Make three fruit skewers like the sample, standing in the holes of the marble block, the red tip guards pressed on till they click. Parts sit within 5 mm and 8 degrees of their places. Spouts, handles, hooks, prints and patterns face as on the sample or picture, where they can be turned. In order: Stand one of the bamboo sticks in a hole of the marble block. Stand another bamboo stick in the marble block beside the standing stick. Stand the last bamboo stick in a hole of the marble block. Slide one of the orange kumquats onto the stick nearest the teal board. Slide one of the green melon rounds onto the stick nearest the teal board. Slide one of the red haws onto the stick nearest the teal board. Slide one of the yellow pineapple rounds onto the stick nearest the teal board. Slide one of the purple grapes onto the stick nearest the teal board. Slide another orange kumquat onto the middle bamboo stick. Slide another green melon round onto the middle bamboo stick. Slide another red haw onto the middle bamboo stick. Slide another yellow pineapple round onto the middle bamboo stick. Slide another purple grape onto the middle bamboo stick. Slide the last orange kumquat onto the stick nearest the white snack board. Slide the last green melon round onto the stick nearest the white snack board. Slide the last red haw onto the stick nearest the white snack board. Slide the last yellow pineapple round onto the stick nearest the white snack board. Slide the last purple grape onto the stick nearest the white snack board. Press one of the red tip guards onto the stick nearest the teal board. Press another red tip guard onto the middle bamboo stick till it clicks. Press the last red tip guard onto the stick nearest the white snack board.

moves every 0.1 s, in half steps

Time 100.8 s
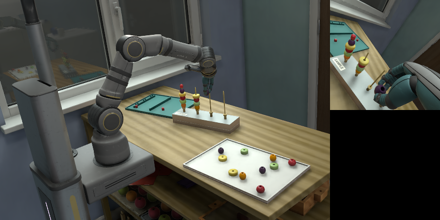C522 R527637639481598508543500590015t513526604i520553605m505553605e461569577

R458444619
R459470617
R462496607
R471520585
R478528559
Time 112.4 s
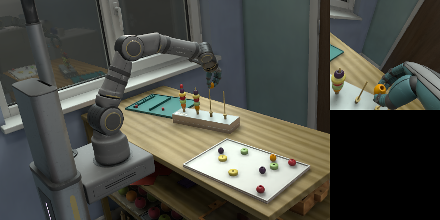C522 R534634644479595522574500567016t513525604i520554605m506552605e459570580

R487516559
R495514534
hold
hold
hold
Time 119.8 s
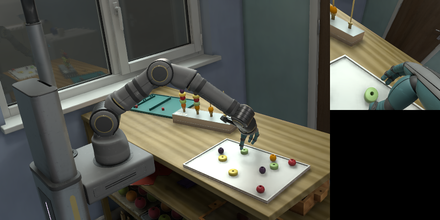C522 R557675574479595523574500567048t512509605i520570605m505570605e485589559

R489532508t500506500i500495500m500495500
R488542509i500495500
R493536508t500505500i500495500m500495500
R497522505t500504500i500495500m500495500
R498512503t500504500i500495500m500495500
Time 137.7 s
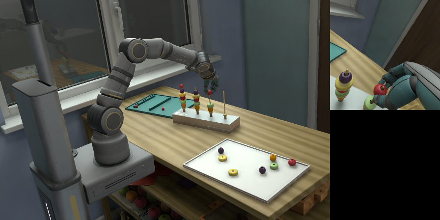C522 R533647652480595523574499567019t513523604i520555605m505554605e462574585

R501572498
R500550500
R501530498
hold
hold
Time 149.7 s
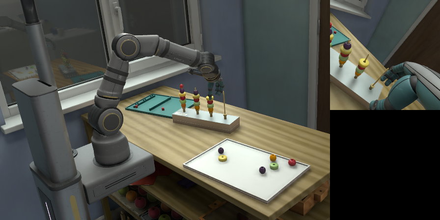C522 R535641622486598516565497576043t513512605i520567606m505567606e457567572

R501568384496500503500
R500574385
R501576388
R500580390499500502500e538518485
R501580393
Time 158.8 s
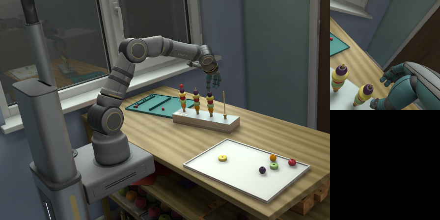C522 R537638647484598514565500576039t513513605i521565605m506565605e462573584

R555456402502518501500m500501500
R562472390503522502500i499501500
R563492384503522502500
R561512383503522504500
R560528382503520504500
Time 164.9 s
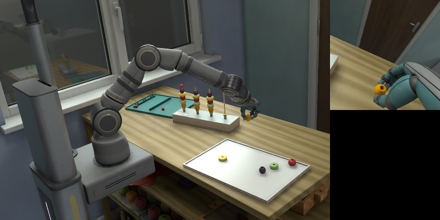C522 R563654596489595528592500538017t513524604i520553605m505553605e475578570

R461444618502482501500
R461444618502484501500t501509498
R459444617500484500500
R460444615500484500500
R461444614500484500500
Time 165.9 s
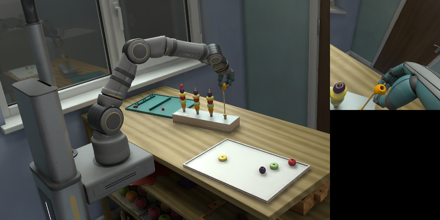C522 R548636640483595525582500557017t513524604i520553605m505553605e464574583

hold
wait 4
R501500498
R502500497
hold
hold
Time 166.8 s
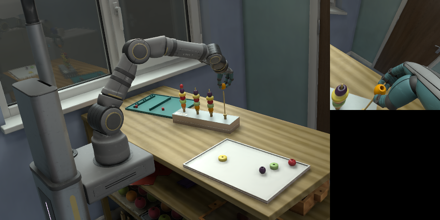C522 R547635641482595526582500557017t513524604i520553605m505553605e464575584

hold
R502506501
R502510501
R502516501
R500516500
R500520500
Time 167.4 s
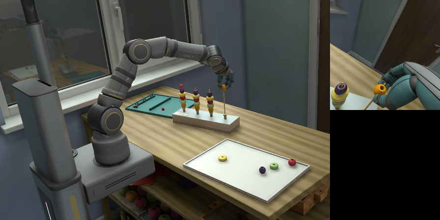C522 R547638641482595526582500557017t513524604i520553605m505553605e465575584

R500526500
R500548500
R501572498i498494498
R501590498t500511497i498493498
R500598500t500513497m500495499
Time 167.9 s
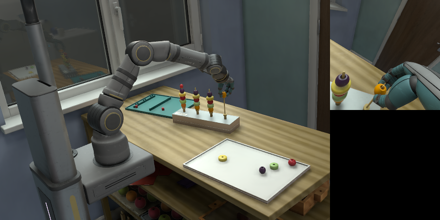C522 R547648641483595526582500557016t513524604i519553605m505552605e467577585

R500600500t500513496i499492498m500495498
R500598500
R501578498
R500554500
R500530500
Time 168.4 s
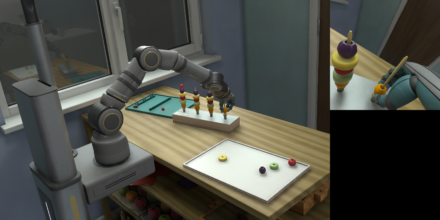C522 R547665641482595526582500557016t513524604i520553605m505552605e473583585

hold
hold
hold
R500502500t500507499i499496499m500498500
R500500500t500499500i500499500m500499500
R500498500i500501500m500501500
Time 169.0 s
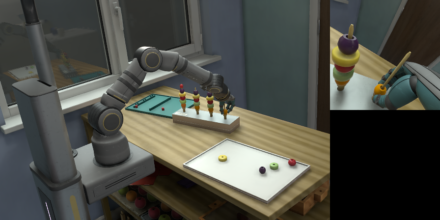C522 R547666641483595526582500557018t513522604i520553605m505552605e474583585

R501494498t500499500i500502500m500502500
R503482495t500499500i500503500m500503500
R506470490t500498500i500503500m500503500
R513464473t500492500i500509500m500510500
R520466452t500487500i500513500m500514500
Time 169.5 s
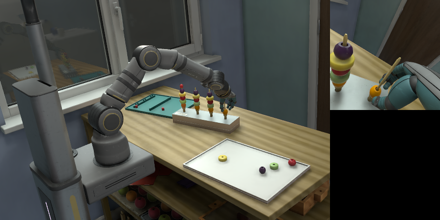C522 R549662638482595526582500557030t513517604i520561606m505560605e473582584

R527476428500506500500t500490500
R531488412500514500500t500494500m500507500
R536500396500522500500
R540508385500528500500
R541512378499530502500e509496471
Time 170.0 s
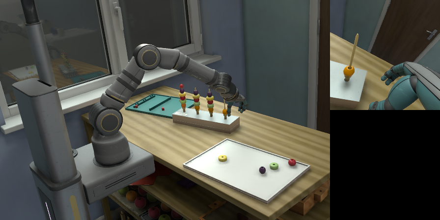C522 R556660618486595528589500546047t513509605i520569605m505569605e473579577

R540512376500530500500e510500474
R537514376500528500500e511502472
R537516374500528500500
R534516375500530500500
R532516374497530501500
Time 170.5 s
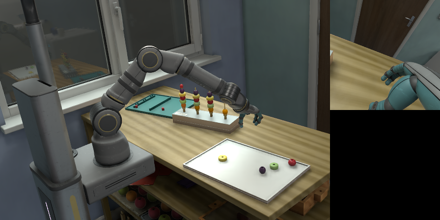C522 R564663594491595530596500528047t513509605i520569605m505569605e476579571

R528516373498530499500
R526516372500530500500
R521516372500530500500
R521516372500530500500
R519516373498530499500
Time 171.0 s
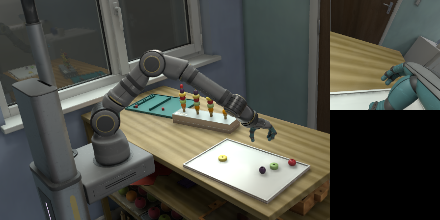C522 R570667564499595531600500504047t513509605i520569605m505569605e480582563

R520518376500530500500
R517524384500528500500
R518528398500524500500
R516534426498520499500
R511534456498514499500
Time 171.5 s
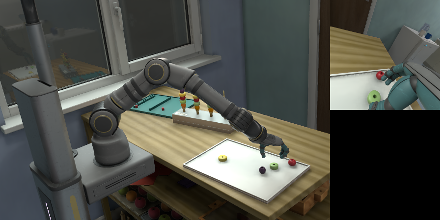C522 R574673542505595531599500485047t513509605i520569605m505569605e484587555

R506526481500508500500
R503512495500504500500
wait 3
R500500500
hold
hold
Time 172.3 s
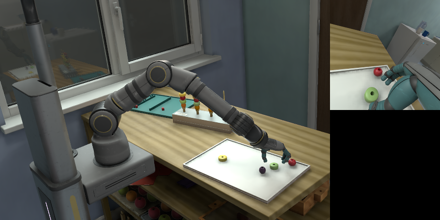C522 R575675540505595531598500482047t513509605i520569605m505569605e485589554

R499500502
hold
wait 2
R502516505t500504500i500497500m500497500
R501530510t500506500i500495500m500495500
R502538513
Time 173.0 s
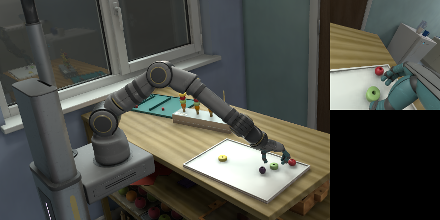C522 R575677541505595531598500482042t513512605i520567605m505567605e486590554

R503532511t500505500i500495500m500495500
R502522508t500504500i500495500m500495500
Rt500504500i500495500m500495500
R501504503t500504500i500495500m500495500
Rt500504500i500495500m500495500e502502508
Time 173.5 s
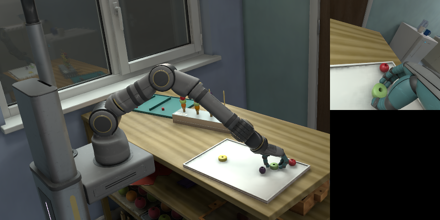C522 R575682543505595531598500482029t513518605i520559605m505560605e487592554

Rt500504500i500495500m500495500
Rt500499500i500499500m500495500
Rt500499500m500495500
Rt500506499i500497499m500499499
Rt501513497i500494498m500497498
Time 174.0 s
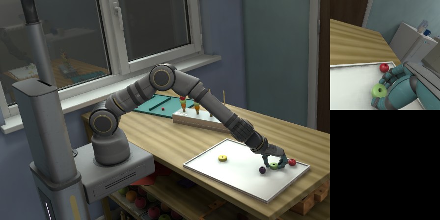C522 R575682543506595530598500483026t513518605i520557605m505556606e487593555

R500498500t501517496i499492498m500495498
R500486500
R498468503t501513497m500494498
R494454522t501508499i499494499m500496499
R492446543500498500500t501508498
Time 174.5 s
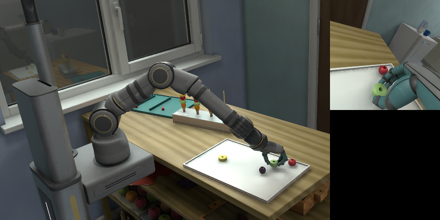C522 R575678543505595531598500482022t513521604i520556605m505555605e486590556

R488444571500490500500
R486446591500482500500
R483448608500476500500
R481448615499474502500
R481448620499472502500
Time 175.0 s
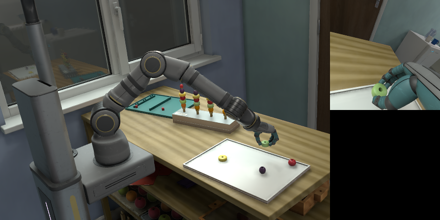C522 R571667562502595531600500494022t513521604i520556605m505555605e480582563

R478450621500470500500
R477450622500470500500t500510498
R475450621500470500500
R473450622502472501500
R469450620502472501500
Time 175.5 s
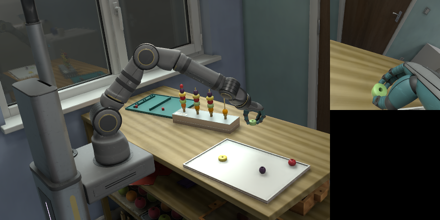C522 R567657586496595530599500514022t513521604i520556605m505555605e473576571

R467450619502472501500
R464450617500470500500
R461450618500470500500
R459450617500470500500
R458450619500472500500e477496533
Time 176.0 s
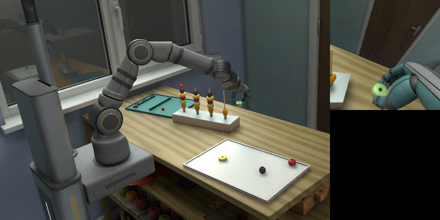C522 R558645614489595528593500537022t513521604i520556605m505555605e467573576

R458452616502472501500e481500533
R461456611502474501500
R465462599502474501500
R471478580500480500500t501509498
R478492559500484500500
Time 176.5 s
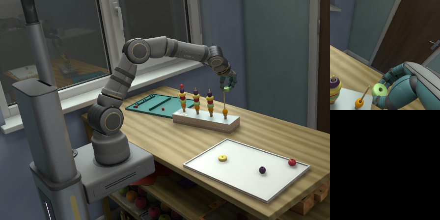C522 R549637637483595526584500554022t513521604i520556605m505555605e465574583

R489500533
R497500514
hold
hold
hold
R504504497501500498500
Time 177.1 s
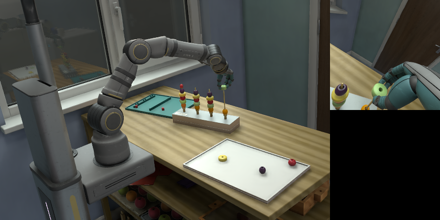C522 R547637641482595525582500557022t513521604i520556605m505555605e465575584

R504506497
R504512497
R504514497
R501518498
R501524498
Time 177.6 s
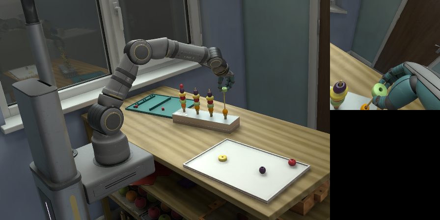C522 R548639641483595526582499557022t513521604i520556605m505555605e466575584

R500540500
R500556500t501510498m500496498
R500570500t501512497i499493498m500495498
R501574498t501513497
R500576500t501514496
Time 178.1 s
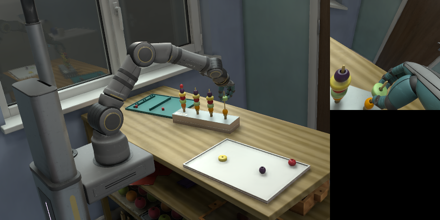C522 R548651641483595526582499557021t514521604i520555605m506555605e468578584

R500572500i499493498
R500560500
R500546500
hold
R500514500
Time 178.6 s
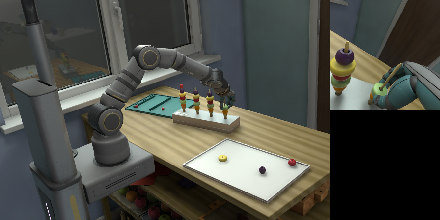C522 R548661641483595526582499557021t514522604i520556605m506555605e472581585

hold
hold
R500502500t500510498i500494499m500496499
R500500500t500503500i500498500m500499500
R500498500t500499500i500501500m500501500
R500494500t500499500i499501500m500501500
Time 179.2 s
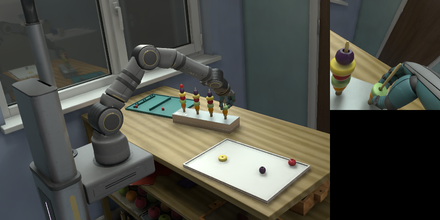C522 R548661641483595526582499557024t514520605i520557606m506556605e472581585

R502482497t500499500i499502500m500502500
R508468491t500498500i500502500m500503500
R517462470t500495500i500506500m500507500
R527466451500502500500t499490500i500510500m500511500
R538482428500510500500t499493500
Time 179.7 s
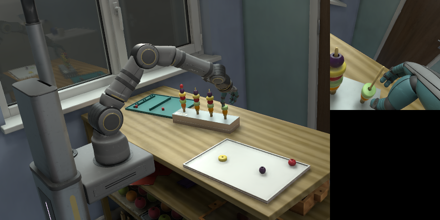C522 R551655635483595526582499557039t513513605i520565606m506565605e471579583

R546494411500520500500
R553506397500530500500
R557512387500536500500e512502479
R560518382500540500500e515508481
R558520381500540500500e518510480
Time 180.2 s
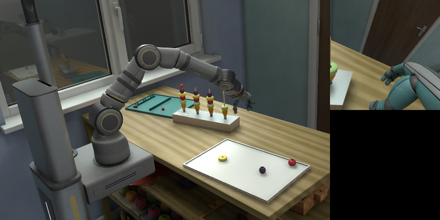C522 R563656613489595529593499536045t513511605i520568606m506568605e474579578

R556522380500540500500e522514478
R555520377500538500500e523514476
R551520377500538500500
R549520376500538500500
R546522377500540500500
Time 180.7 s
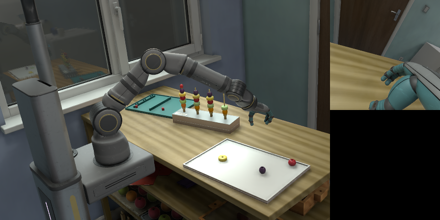C522 R575661587498595531600500508045t513511605i520568606m506568605e479583573

R545522376500540500500
R541522374500540500500
R539520373500540500500
R537522374500538500500
R537526376500538500500
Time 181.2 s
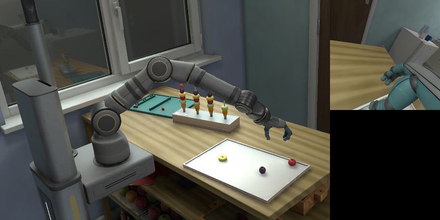C522 R584666560506595531598500479045t513511605i520568606m506568605e485589567

R535530384498536499500
R534534400497534501500
R527538428498528499500
R522538457500520500500
R511528481500512500500
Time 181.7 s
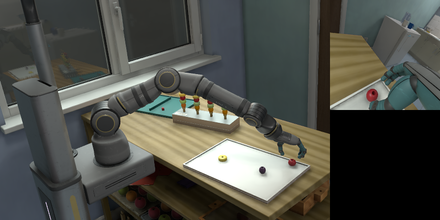C522 R590673542513595529591500459045t513511605i520568606m506568605e491599562

hold
R501502498
hold
hold
R502516505t500504500i500497500m500497500
R503530511t500506500i500495500m500495500
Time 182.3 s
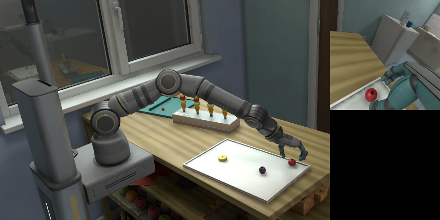C522 R591675542513595528591500458044t513511605i520568606m506568605e492601562

R505538512t500506500
R505532512t500505500i500494500m500495500
R503522506t500504500i500494500m500495500
R502512505t500504500i500494500m500495500
Rt500504500i500494500m500495500
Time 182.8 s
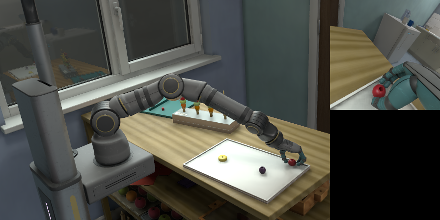C522 R591681544513595528591500458028t513519605i520559606m506560605e493605562

Rt499504500i500494500m500495500
Rt499504500i500494500m500495500
Rt500499500i500499499m500495500
Rm500497500
Rt501507498i500495498m500499499
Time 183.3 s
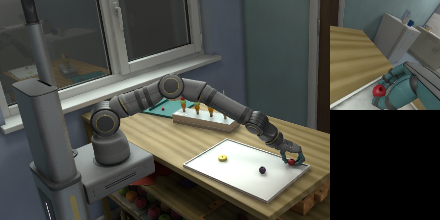C522 R591681544513595528591500458023t513519605i520555605m506554606e493605562

Rt501514497i499493499m500498499
R500498500t500511498i500494499m500499499
R500484500t501510498i499494499m500497499
R500468504t501510498i499493498m499496498e495486513
R492452523e485468526
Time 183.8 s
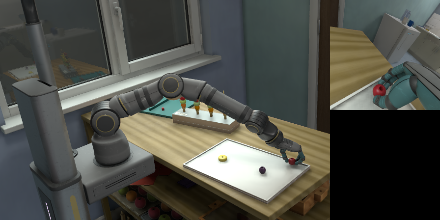C522 R591679544513595528591500458019t512522604i520554606m506555605e493604563

R483446546500496500500i499493498e479456537
R475444573500486500500t502511497
R470444591500476500500
R465446607500468500500i499492498
R462446616500464500500
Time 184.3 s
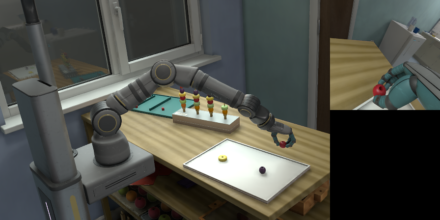C522 R586668559510595529595500468019t512523604i521554606m505554604e487593570

R460448620500462500500t502512497
R459448622500462500500i498491497m500496499
R457450621500462500500
R455450621502460501500
R452450618502460501500
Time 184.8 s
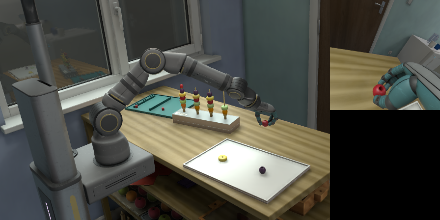C522 R577657585502595531600499495018t512522604i520553605m505553605e478582575

R449450618501460503500t502513497
R447450615500462500500e463474525
R444452615500462500500
R442452614500462500500i498491497
R441452614500462500500
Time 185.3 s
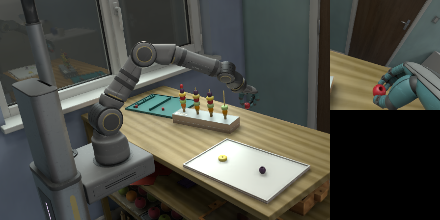C522 R565647610493595530597500524018t512522605i520553605m505553605e470577579

R441450614500462500500
R440452611502462501500
R443456606501464503500
R446464596501468503500
R456478578500474500500
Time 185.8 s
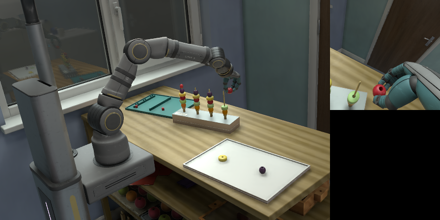C522 R552637633485595527587500549018t512522605i520553605m505553605e465574583

R469490558500480500500
R484498532500488500500
hold
R498500503
hold
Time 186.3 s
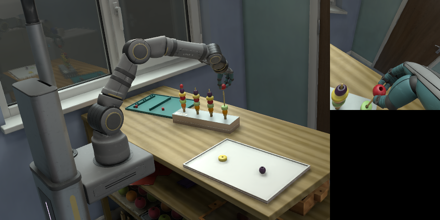C522 R547636641482595525582500557018t512522605i520553605m505553605e464575584

hold
R503504499502500501500
R504508500503500504500t502514496i499490497
R504514500
R503516499
R501518498
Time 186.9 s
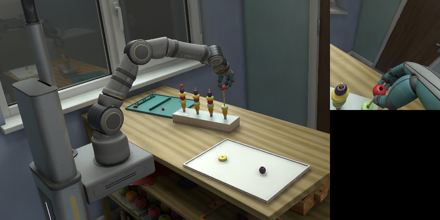C522 R548638641481595526582501557018t512523604i521553605m505553605e466576584

R500524500
R500544500
R500564500
R501582498
R500584500
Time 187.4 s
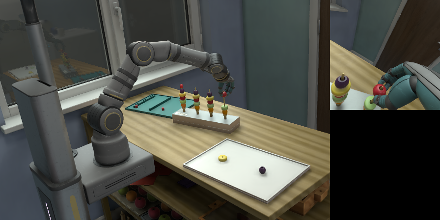C522 R548647641481595526582501557018t512523604i521553605m505553605e468578585

R501572498
R500552500
R501530498
Rt503514496i497489496m501497499
hold
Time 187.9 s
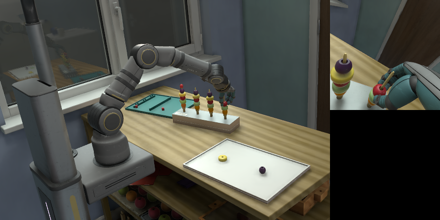C522 R548656641481595526582501557018t512523604i520553605m505553605e471580585

hold
hold
hold
R500502500t501508498i499494498m500499500
R502500501t500501500i500499500m500499500
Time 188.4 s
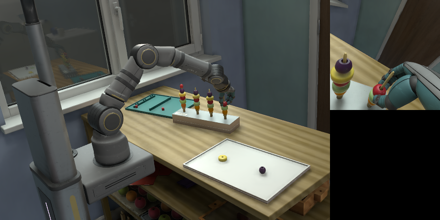C522 R548656641481595526582501557018t513522604i519554605m506553605e471580585

R502498501t500499500i500501500m500501500
R502494501t500499500i500501500m500502500
R502480497t500498500i500502500m500503500
R504468489t500498500i500502500m500503500
R503464465t500493500i500509500m500508500e486482488
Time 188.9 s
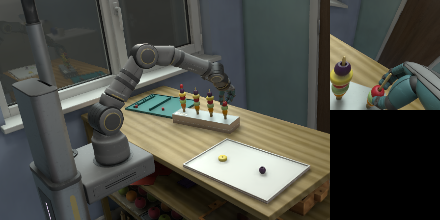C522 R548654640481595526582501557024t513519605i520556605m506556605e470579585

R498476439500496500500t500488500i500514500m500513500e488478477
R490494412499486497500t500489500i500513500m500513501
R484512394498474495500
R480524381498464495500m500504500
R477532374498460495500
